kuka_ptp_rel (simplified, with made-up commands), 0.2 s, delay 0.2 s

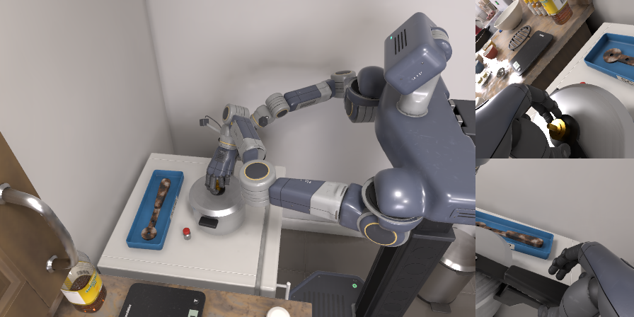R joints 79 70 -98 113 46 -44 56, 502 -231 1003, 19 35 -92, 98 -11 17, 44, tips 15 17 125, 23 76 125, 7 76 125, -10 40 66, -21 39 60. L joints -20 85 -88 46 59 -115 134, 520 -57 1014, 0 0 -100, -30 -95 0, 37, tips 15 -21 124, 24 -73 125, 6 -73 125, -10 -40 66, -21 -39 60. Torso joints 639. Base. Camera 312 736 1894, 13 -72 -68, -99 -15 -2

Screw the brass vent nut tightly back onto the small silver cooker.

R: PTP_REL {A1 -0.06, A2 -0.02, A3 0.01, A4 -0.04, A5 -0.04, A6 -0.02, A7 0.03}
L: PTP_REL {A1 -0.81, A2 -0.14, A3 0.29, A4 -2.05, A5 0.05, A6 -0.56, A7 0.60}
L: GRIP(27.2)
L: SET_thumb({thumb_x 0.0, thumb_y -1.0, thumb_z 0.0})
L: SET_index({index_x 0.0, index_y 1.6, index_z 0.0})
L: SET_middle({middle_x -0.4, middle_y 1.4, middle_z 0.0})
